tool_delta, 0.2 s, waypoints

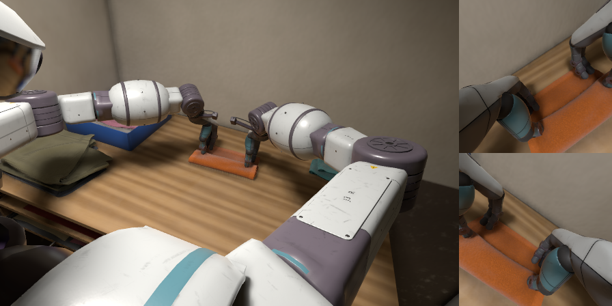R 132 646 857, -11 98 -16, 23 18 96, 31, tips 22 32 153, 30 83 155, 6 84 154. L -39 645 920, -2 98 -18, -40 -17 -90, 30, tips 21 -33 153, 30 -83 155, 6 -84 155. Base. Camera 683, 5 58 81, 100 -9 0

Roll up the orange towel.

R500501500500500500502t499498500i500502500m500501500 L500500500500500500502t500502500i500499500m500499500 B500500500
